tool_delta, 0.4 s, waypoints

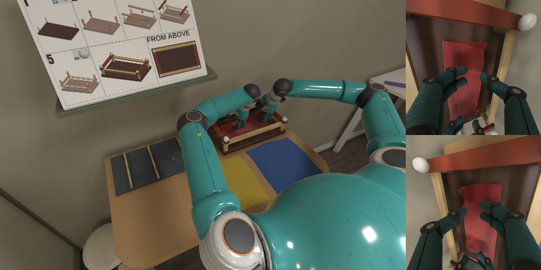R 261 639 800, -17 90 40, 37 44 -82, 22, tips 0 -21 145, 12 19 146, -12 19 147. L 131 637 750, -16 91 37, -38 -41 83, 22, tips 0 20 145, 12 -19 147, -12 -19 147. Base. Camera 719, -2 69 72, 100 3 0

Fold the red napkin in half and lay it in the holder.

R500500500t500500500i500501500m500501500 L515517502510500500501t500501500i500500500m500499500 B500500500
